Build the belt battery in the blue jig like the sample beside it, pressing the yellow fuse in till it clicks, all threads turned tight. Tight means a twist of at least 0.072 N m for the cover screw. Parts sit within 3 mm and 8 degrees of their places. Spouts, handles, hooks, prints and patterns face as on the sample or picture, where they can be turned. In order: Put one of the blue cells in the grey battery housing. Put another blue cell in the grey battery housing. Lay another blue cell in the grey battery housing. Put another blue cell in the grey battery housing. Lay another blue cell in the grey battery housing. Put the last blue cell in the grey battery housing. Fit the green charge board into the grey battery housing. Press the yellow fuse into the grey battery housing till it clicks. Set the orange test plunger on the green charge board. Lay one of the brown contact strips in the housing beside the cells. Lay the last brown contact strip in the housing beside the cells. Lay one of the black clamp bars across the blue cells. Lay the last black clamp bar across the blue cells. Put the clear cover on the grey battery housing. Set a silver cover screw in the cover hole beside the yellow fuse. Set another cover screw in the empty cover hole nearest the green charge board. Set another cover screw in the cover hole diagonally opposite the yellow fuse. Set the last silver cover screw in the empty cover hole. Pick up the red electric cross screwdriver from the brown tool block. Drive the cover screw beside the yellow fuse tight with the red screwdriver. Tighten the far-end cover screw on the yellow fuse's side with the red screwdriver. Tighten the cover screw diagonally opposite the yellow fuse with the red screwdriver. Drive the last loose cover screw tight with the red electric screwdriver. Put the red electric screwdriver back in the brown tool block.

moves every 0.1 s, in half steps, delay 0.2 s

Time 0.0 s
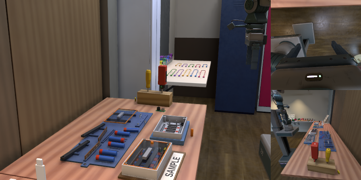C514 R616544531500600500522500597110e647464451

hold
R493504499
R482508501
R462518501500496500500
R438530500500492500500
R421538498500484500500
R410542499500474500500
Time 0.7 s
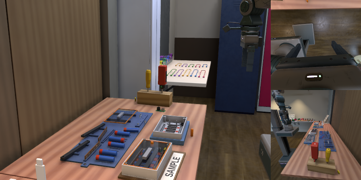C514 R610547531500600500520500598110e645463453

R406546500500468500500
R403546499501464502500
R405546498501464502500
R406544500501464502489
R406546500498462501500
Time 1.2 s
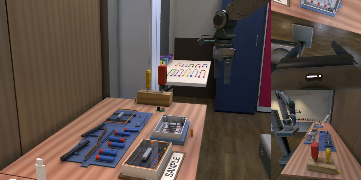C514 R582560531500600500490500599110e625463464

R405546498498462501489
R405544498501464502500
R406544500501464502490
R406546500501462502500
R404546501501462502500
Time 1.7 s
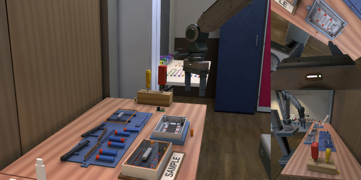C514 R556572531500600500456500590078e604469472

R406544500500464500500
R406544500500464500500
R406546500499462503500
R406546500499462503500
R406544500501464502500
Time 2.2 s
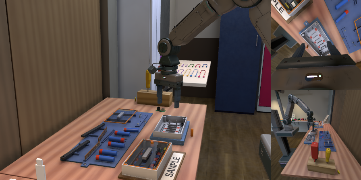C514 R529585531500600500427501568078e584480480

R406544500501464502500
R406544500501464502500
R404546501501468502500
R409544500500474500500e439574513
R418540500500482500500
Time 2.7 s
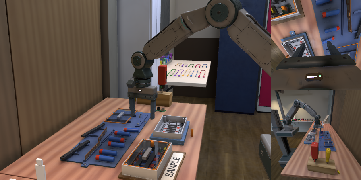C514 R503598531500600500408500540078e567497488

R436530501501490502500
R459520500
R479508500
R491502500
hold
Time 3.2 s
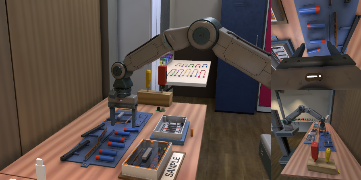C514 R488605531500600500405500531078e557510489

hold
hold
R499506503
R499516507
R499528507500498500500
R499534503
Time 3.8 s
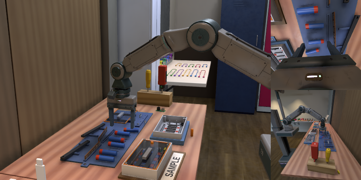C514 R488606531500600500405500531078e557511490

R500530500
R502522499
R503512501
hold
hold
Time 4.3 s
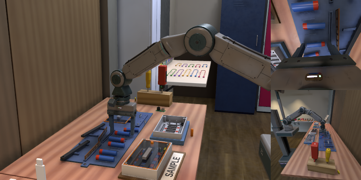C514 R488613532500600500405500530078e555515491

R500498500500500500476
hold
hold
hold
hold
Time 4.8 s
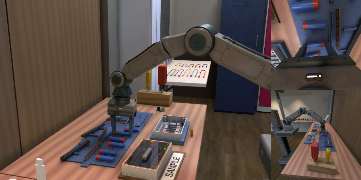C514 R488613532500600500405500530064e555515491

hold
R500488500
R500474500500502500500
R503460501500512500500
R508456502500526500500
R515466506500542500500
R520482507499556498500
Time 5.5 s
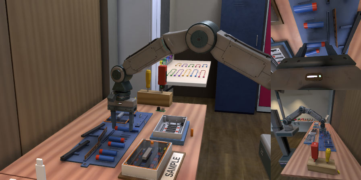C514 R489607532500600500407500537064e557512491

R524492507499562498500
R527492508500564500500
R534492511500564500500
R536492512499562498500e506482483
R542494513499562498500
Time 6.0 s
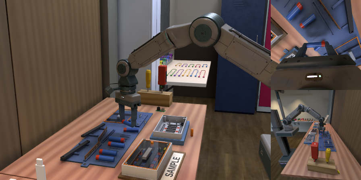C514 R495603534500600500440500580064e559507488

R546496513500564500500
R553496516500564500500
R553496516501562497500
R550496516501562497500
R547498515500562500500
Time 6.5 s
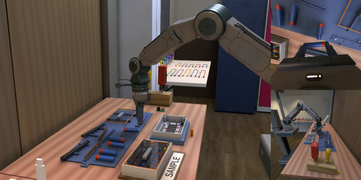C514 R507601538500600500496500600064e562501484

R545498516500562500500
R548498517500560500500
R553498516500560500500e505488488
R557498516500562500500e505490488
R554500516499564498500
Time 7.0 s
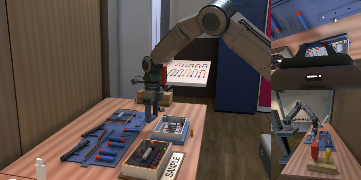C514 R521601542500600500552500585064e565496482

R550502516499564498500
R544502514501564497500
R540500514502562499500
R534502511500562500500
R531504510500564500500
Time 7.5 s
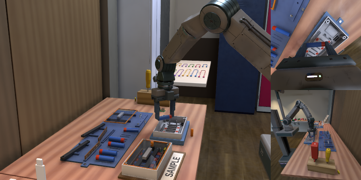C514 R535601547500600500594500535064e566494479

R527504508500564500500
R524504505500560500500
R517506506500548500500
R511508503500534500500
R505506502500518500500
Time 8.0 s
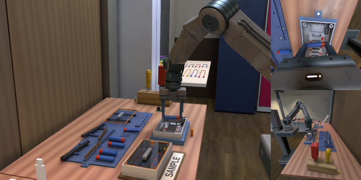C514 R542602549500600500598500479064e564496478

hold
hold
hold
R499504503
R497510504502498499500
R497520504e485516502
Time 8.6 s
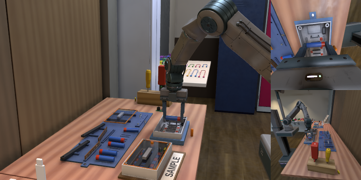C514 R543603549500600500596500472064e564496478

R498526501
R501526502
R501524502
R500518500
R500514500
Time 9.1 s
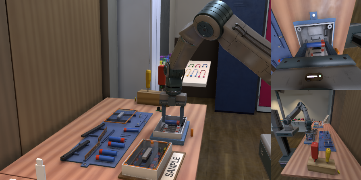C514 R542608550500600501596500473064e561500479

R502512499
R502514499
hold
hold
R500506500
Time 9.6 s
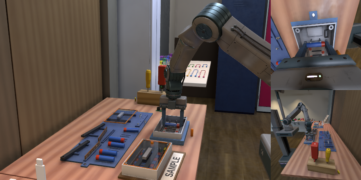C514 R542611550500600501596501473064e560501480

R500502500499500498510
R500502500499500498506
hold
hold
hold
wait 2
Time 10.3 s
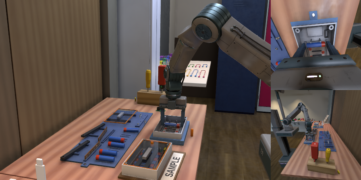C514 R542611550500600501596500473074e560501480

hold
hold
R500488500
R499474498
R487454498500498500500
R470442496500494500500
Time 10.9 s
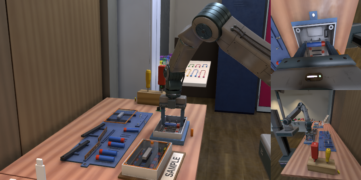C514 R542610550500600501596500472070e560501480

R441452489500492500500
R415470483500490500508
R401486482500490500500
R400496480500492500500
R400502480498494501500e467546493
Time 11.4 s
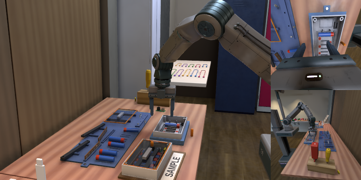C514 R525598547501600501598500480078e559501475

R402508481499494503500
R411518483501492502500
R426524486500490500500
R454528491
R480524497501496502500
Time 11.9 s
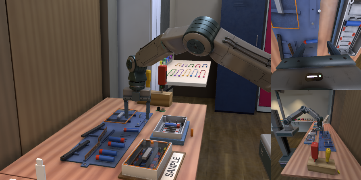C514 R500601542501600500599499487078e550514476

R496512500
hold
hold
R500500500
hold
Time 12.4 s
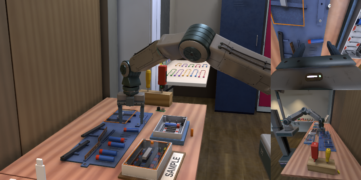C514 R497605542500600501599500489078e549517476

R500508500
R498516501
R498526501
R500532500
R500528500
R500520500
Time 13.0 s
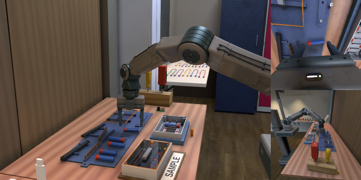C514 R497609542500600501599500489078e548518477

R500510500
hold
hold
R500500500500500500476
hold
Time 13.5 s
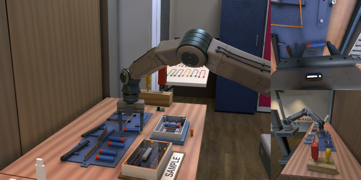C514 R497613542500600501599500489078e548521477

hold
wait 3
R500490500
R503476501
R513458502500502500500
R528446501500506500500
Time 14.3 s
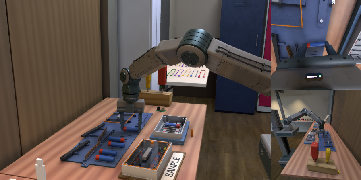C514 R497612542500600501599500489064e548520477

R555452504500508500500e523450483
R579466506499510498500e526448481
R592482506499510498500e529448486
R595492507500508500500e532450491
R596498508500508500500e530456497
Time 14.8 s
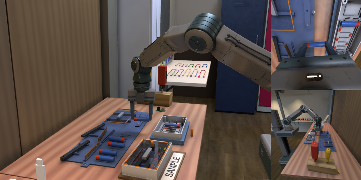C514 R513600543500600501598500481064e555506473

R595500507499508498500e530462500
R585504505499508498500e526470502
R572508506500508500500
R549510505500506500500
R526512502
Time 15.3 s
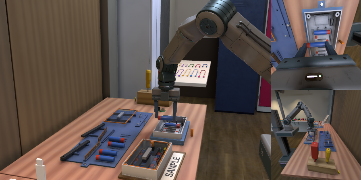C514 R537601545499600500597501474064e563496474

R509508500
hold
hold
R500504500
R501510502
R503520501
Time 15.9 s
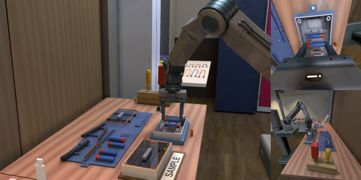C514 R541603545500600500596500473064e563496475

R502528499
R500528500
R500522500
R500516500
R500514500
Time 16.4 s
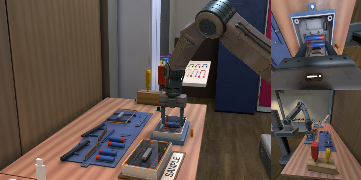C514 R541609545500600500596500473064e561498476

R500514500
R500514500
hold
hold
R500506500
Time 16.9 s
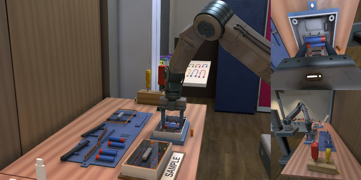C514 R541611545500600500596501473064e561500477

R500502500500500500510
R500500500500500500506
hold
hold
hold
hold
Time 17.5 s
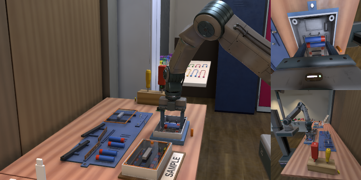C514 R541611545500600500596500473070e561499477

R500486500
R496472497
R483452491500502500500
R462440482
R434452468500504500500
R412474457500504500508e476516456
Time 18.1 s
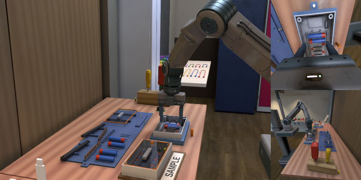C514 R537602543500600500596501472070e563496473

R403490453499504498500
R402496452
R403500453500502500500
R402502451501504502500
R400504452
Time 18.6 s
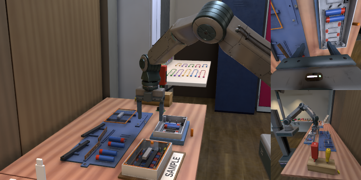C514 R511598531501600500595500469078e555503464

R403508453500502500500
R412516457500504500500
R422524463
R450526475499502503500
R475524489
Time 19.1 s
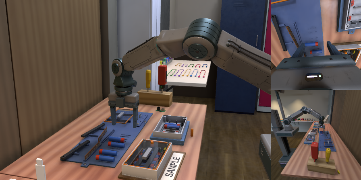C514 R486601518501600501594500466078e547515461

R492514498
R498504501500502500500
hold
R500500500500500500500
R500502500
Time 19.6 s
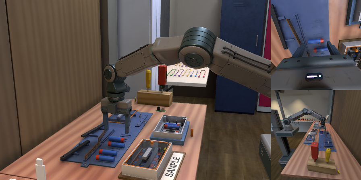C514 R483605517500600501594500465078e546519461

R500508500
R503514501
R503526501
R500534500
R500530500e491520496
R500520500
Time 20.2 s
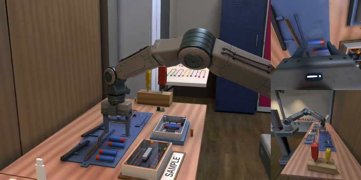C514 R483609517500600500594500465078e545521462

R502510499
hold
hold
R500500500500500500476
R500500500
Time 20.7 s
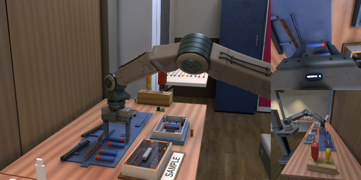C514 R483613517500600500594500465078e544523461

hold
hold
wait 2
R500488500
R503474501
R517452506500498500500
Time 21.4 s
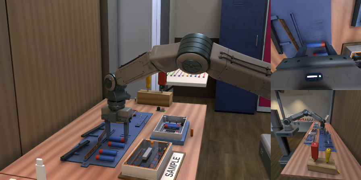C514 R483612517500600500594500465064e544523461

R536442515500496500500
R560446526500496500500
R580462533500496500500
R592480538
R597490538499496498500
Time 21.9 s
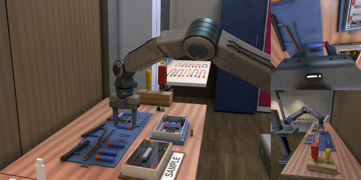C514 R496600522500600500595501468064e551509460

R597496538e528462510
R596498541500498500500
R595502539500498500500
R595504539501496497500
R587510536
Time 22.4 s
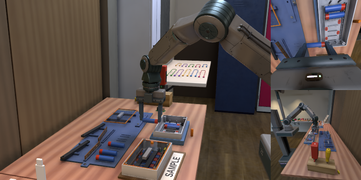C514 R519598532499600500595501470064e558500463

R574512530500498500500
R550516520500498500500
R528516510500498500500
R511510503
hold
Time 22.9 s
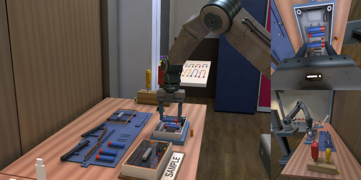C514 R539602539500600500596500472064e564494471

hold
hold
R498506501
R498512501
R498522501
R500528500
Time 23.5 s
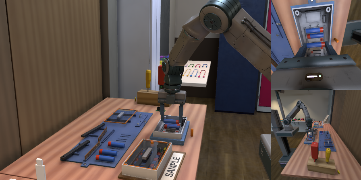C514 R539603540500600500596500472064e563495471

R500526500
R500522500
R501518502
R501514502
R500512500
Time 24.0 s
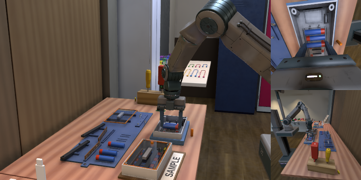C514 R539610540500600500596500472064e561498474

R499514498
hold
hold
R499506498
R499502498500500500510
R499502498500500500506e495504496
